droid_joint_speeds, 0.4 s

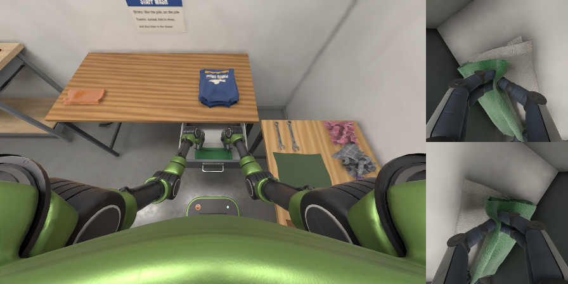R joints -12 13 64 16 -52 160, 528 -95 718, -24 0 -97, -86 -46 21, 2, tips 0 -9 143, 12 9 145, -12 10 145. L joints -12 13 64 15 -52 160, 529 92 719, -24 0 -97, 86 -46 -21, 1, tips 0 8 142, 12 -9 144, -12 -10 145. Torso joints 678. Base. Head 0 63. Camera 97 0 1663, 45 0 -89, 0 -100 0

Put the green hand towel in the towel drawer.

[0.01, 0.11, -0.21, 0.00, 0.20, -0.01, 1.00, 0.000, 0.000, 0.000, 0.000, 0.000, 0.000, 0.000, 0.000, 0.000, 0.00, 0.10, -0.20, -0.02, 0.20, -0.01, 1.00, 0.000, 0.000, 0.000, 0.000, 0.000, 0.000, 0.000, 0.003, 0.000, 0.000, 0.000, 0.000, 0.000, 0.00, 0.00]
